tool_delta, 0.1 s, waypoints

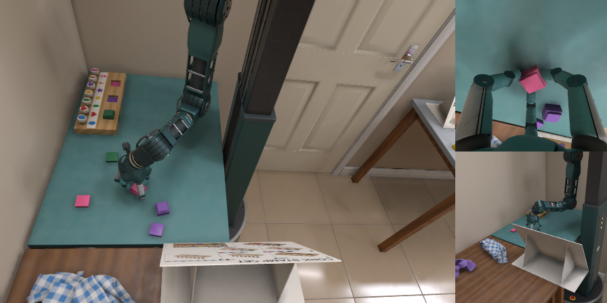R -163 896 538, 0 100 0, 100 0 -3, 43, tips 0 -29 153, 25 14 152, -27 16 152. Base. Camera 919, 13 77 63, 99 -16 0

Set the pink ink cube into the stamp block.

R514494492500500500484t500513494i485491494m517490493 B500500500
